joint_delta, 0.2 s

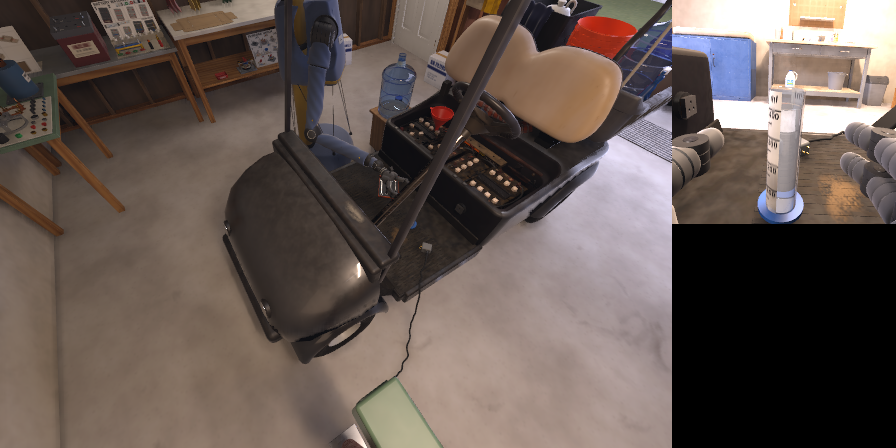R joints -8 29 2 83 44 -12 121, 681 -827 503, 66 -75 -2, -75 -66 -1, 107, tips 0 -65 177, 15 64 178, -15 64 178. Torso joints 515. Base. Camera 468 -2092 1822, -10 58 -81, 99 17 0

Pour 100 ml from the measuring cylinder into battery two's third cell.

R539495492415488547527501t500501500i500500500m500500500 B500500500
